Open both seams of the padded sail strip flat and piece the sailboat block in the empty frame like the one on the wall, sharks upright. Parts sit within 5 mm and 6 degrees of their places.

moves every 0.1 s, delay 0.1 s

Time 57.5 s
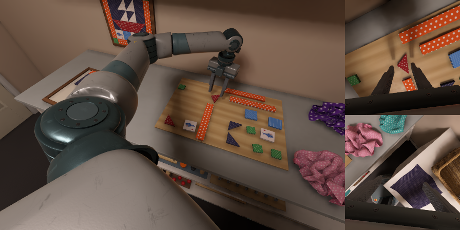C550 R635580218500600500532500405128e635539137 L557635398500600500580500440053e473569386 E552550

L500500499
L500505500
L500512500
L499515500
L499514499
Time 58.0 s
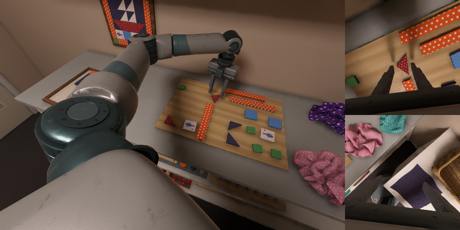C550 R635580218500600500532500405128e635539137 L557638398499600499580500440053e473570386 E552550

L499510499
L499507499
hold
L499502500
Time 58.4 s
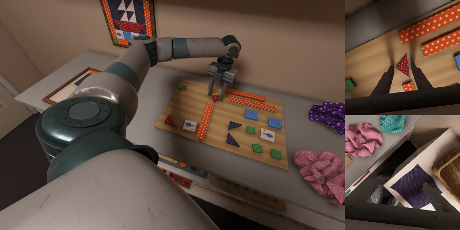C550 R635580218500600500532500405128e635539137 L557642398500600500580500440053e473572385 E552550

hold
L499500499500500500480
hold
hold
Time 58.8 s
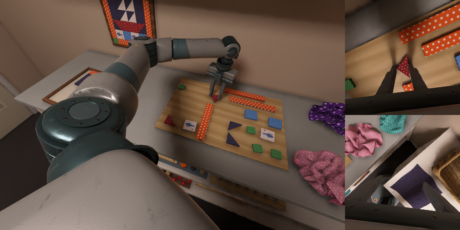C550 R635580218500600500532500405128e635539137 L557642398499600500580500440038e473572385 E552550

hold
L500499500501500500492
hold
hold
hold
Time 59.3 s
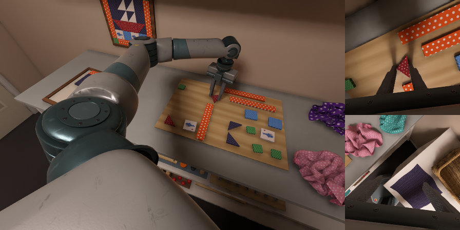C550 R635580218500600500532500405128e635539137 L557642398499600500580501440038e473572385 E552550

L498491500
L494482500e496488502
L478474502500504499500e480485503
L458473503499509500500
L437478506499516500500
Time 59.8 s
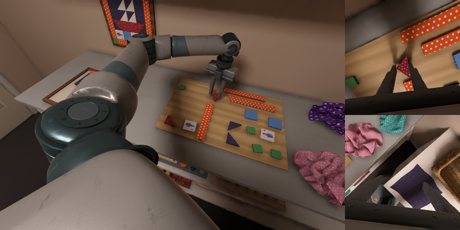C550 R635581218500600500532500405128e635539137 L555638398500600501579501439038e471570386 E552550

L425485507499521500500
L419492508499524500500
L417496508500525500500
L416498507500526501500
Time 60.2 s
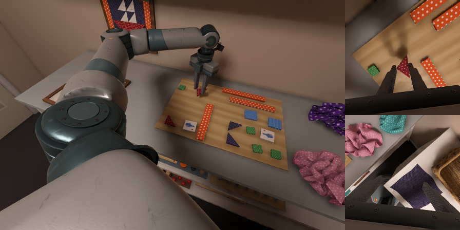C550 R635581218500600500532500405128e635539137 L528632401500600500561500421038e441564384 E552550

L417499507500526501500
L417498508500526501500
L417499508499525500500
L416498508500525500500
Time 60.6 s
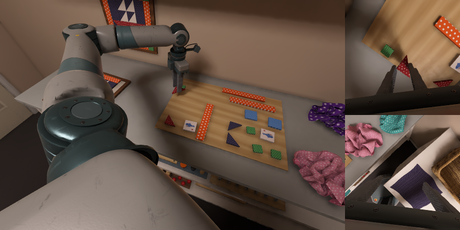C550 R635581218500600500532500405128e635539137 L500632404500600500533500406038e417557375 E552550

L416498508500526500500
L416498507500526501500
L417499507500526501500e453479462
L417499507500526501500
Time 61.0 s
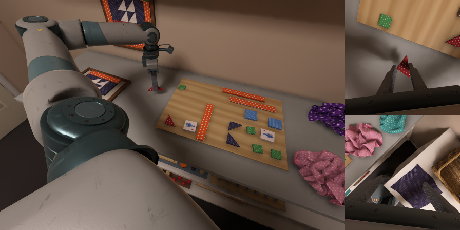C550 R635581219500600500532500405128e636539137 L474632407500600500507500400038e402550365 E552550

L418499508500526500500
L417499508500526500500
L416498508500525500500
L416498508501526500500
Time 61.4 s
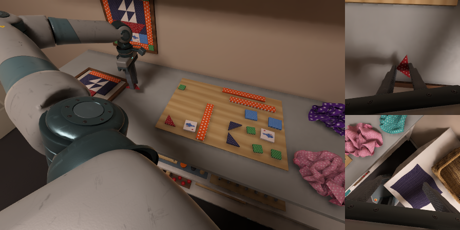C550 R635581219500600500532500405128e636539137 L442632411500600499473499404038e386541349 E552550

L417498508501526500500e479491471
L417499507501526501500e482495474
L417499507501526501500e485499478
L416499507500526501500e489500483
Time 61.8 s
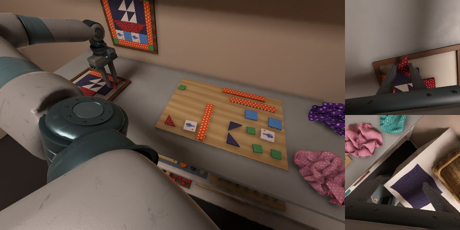C550 R635581219500600500532500405128e636539138 L417632413501600500448500415038e380539341 E552550

L417498507500526501500e491504486
L418498508500526501500
L421499508501526500500
L428501506501526501500
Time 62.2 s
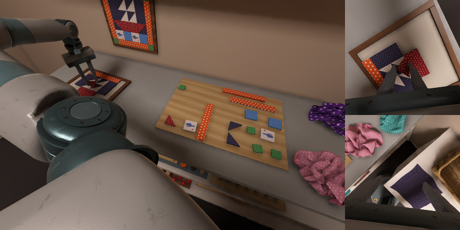C550 R635581219500600500532500405128e636539138 L385632417500600499422500437038e376541336 E552550

L439504504501525501500
L457507503501521501500
L472509503500515501500
L486508502500509501500
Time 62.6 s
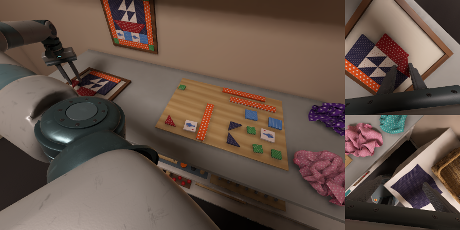C550 R635581219500600500532500405128e636539138 L365634419501600500408501461038e377545338 E552550

L494506500
L499503499
hold
L500500499
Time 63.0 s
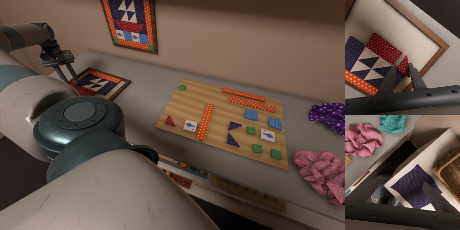C550 R635581219500600500532500405128e636539138 L362636419500600500406500466038e378546338 E552550

hold
hold
hold
hold
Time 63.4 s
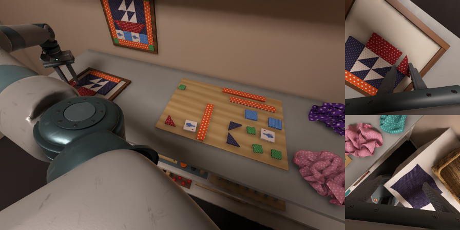C550 R635581219500600500532500405128e636539138 L362636419500600500406500466038e378546339 E552550

hold
hold
L501498498
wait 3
L502503499
L503508499
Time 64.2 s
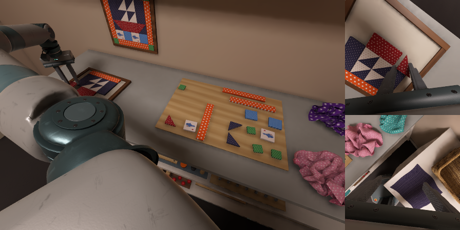C550 R635581219500600500532500405128e636539138 L363636419500600500406500466038e378546338 E552550

L505510499
L505509500
L505507500
L504505501
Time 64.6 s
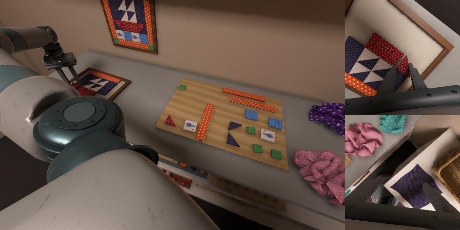C550 R635581219500600500532500405128e636539138 L364640419500600500406500466038e378547339 E552550

L503504500
L502502500
L501501499
L501500499500500500510
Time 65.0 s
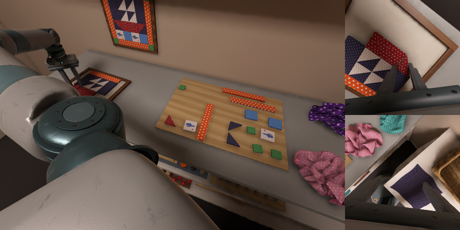C550 R635581219500600500532500405128e636539138 L365641420500600500406500466038e378548340 E552550

L500499499500500500509
L500499499
hold
hold
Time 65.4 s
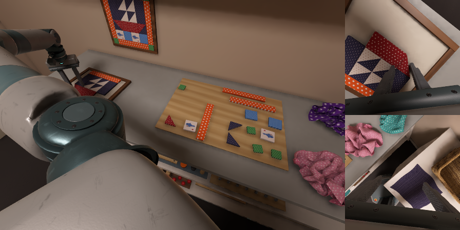C550 R635581219500600500532500405128e636539138 L366642420500600500406500466047e379548340 E552550

hold
L501491498
L504484497500499500500
L514477492500493500500
L528476485500485500500
L542479479501473500500
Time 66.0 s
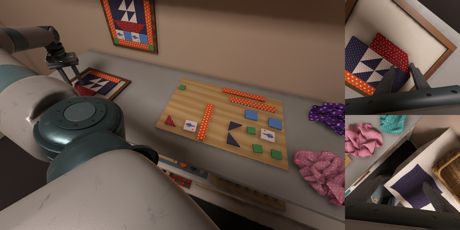C550 R635581219500600500532500405128e636539137 L367638419500600500407500464047e378546338 E552550

L552483474501463500505
L559489471500457500500
L564494469500455499500
L566498468500455499500
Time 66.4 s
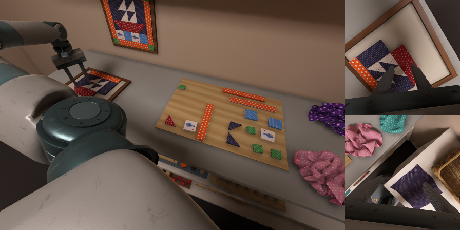C550 R635581219500600500532500405128e636539138 L386632410499600500432499427052e374536330 E552550

L567499467500455499500e500487495
L567499467500456499500e502491500
L566499467500456499500
L564500468499457499500
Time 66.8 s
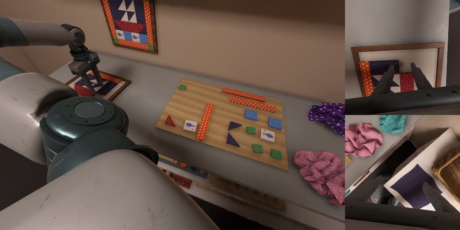C550 R635581219500600500532500405128e636539138 L406631401499600501472500404052e374532329 E552550

L564500468499457498500
L565500469500457498500e509502517
L565500468500457499500e510506520
L564499469500457499500e512510524
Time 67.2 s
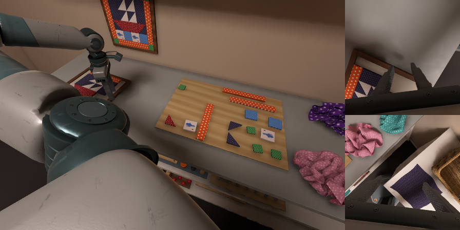C550 R635581219500600500532500405128e636539138 L429631390499600500523501403052e376530332 E552550

L564500468499457499500e517513530
L563499469499456499500e519516533
L564500469500456499500e525520538
L563499469500456500500e528524541
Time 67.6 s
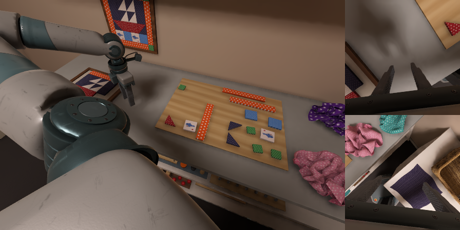C550 R635581219500600500532500405128e636539138 L454632378499600500573501431052e383536345 E552550

L564499468500457500500e535529545
L563499469500457499500
L562500469500456499500
L557500472500455499500
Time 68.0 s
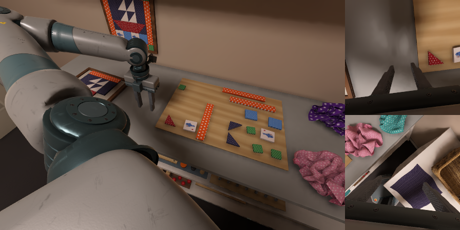C550 R635581219500600500532500405128e636539138 L476631367499600500597501476052e396546360 E552550

L550501475500455499500
L539503480500459499500
L527506486500467499500
L516507491499478500500
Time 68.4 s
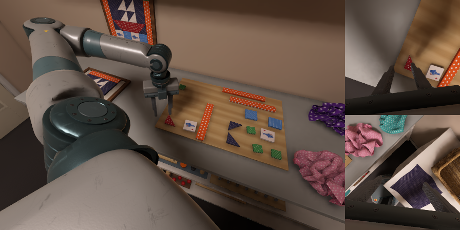C550 R635581219500600500532500405128e635539137 L492632359499600501596500527052e410555371 E552550

L507507495499488500500
L502505498
L500503499
L500502500
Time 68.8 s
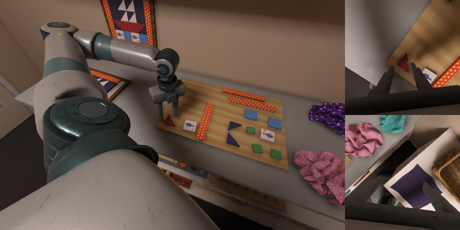C550 R635581219500600500532500405128e635539137 L495635358499600500591501541052e413557373 E552550

hold
hold
L499499499
hold
hold
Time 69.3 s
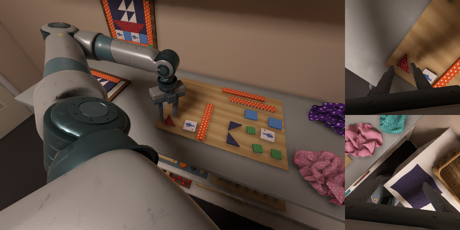C550 R635581219500600500532500405128e635539137 L495635358499600500591501541052e413557373 E552550

hold
hold
L499500500
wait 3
L499506500501501500500
L499513500500502500500
L499517499
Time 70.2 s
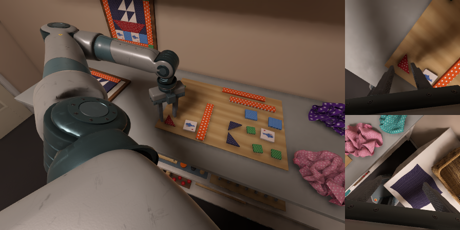C550 R635581219500600500532500405128e635539138 L495636358499600500591501541052e413557373 E552550

L499515499
L500510499
L500507499
hold
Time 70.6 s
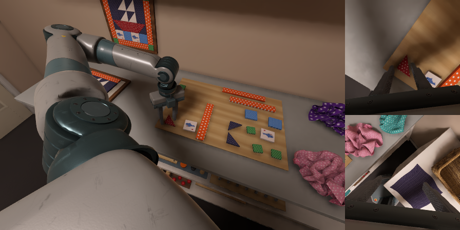C550 R635581219500600500532500405128e635539138 L495642358499600499592501539052e414559373 E552550

L499502500
L499500500
hold
hold
L500499499501500499481
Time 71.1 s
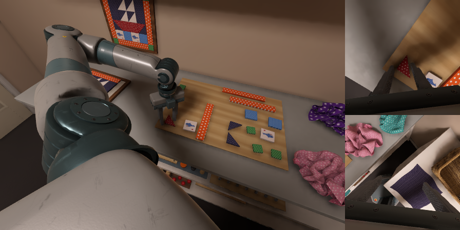C550 R635581219500600500532500405128e635539137 L495642358499600499592501539052e414559373 E552550

hold
hold
L499500499500500500500
hold
